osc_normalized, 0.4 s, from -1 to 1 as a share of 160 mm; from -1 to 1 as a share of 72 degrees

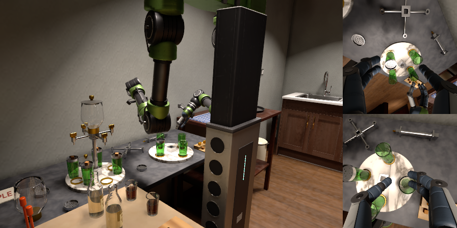R 409 -250 173, 48 13 -87, 26 -96 0, 34, tips 0 -26 146, 12 25 147, -12 25 146. L 485 -22 251, -2 -23 -97, 62 -76 17, 83, tips 0 50 145, 12 -49 147, -12 -49 147. Base. Camera -568 855 608, 67 -70 -23, -72 -69 2

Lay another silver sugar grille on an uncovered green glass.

[0.000, 0.000, 0.000, 0.000, 0.000, 0.000, 0.45, 0.000, 0.000, 0.000, 0.000, 0.000, 0.000, 0.000, 0.000, 0.000, 0.277, 0.365, 0.353, -0.046, -0.063, 0.079, -0.32, 0.000, 0.000, 0.000, 0.000, 0.000, 0.000, 0.000, 0.000, 0.000, 0.000, 0.000, 0.000]
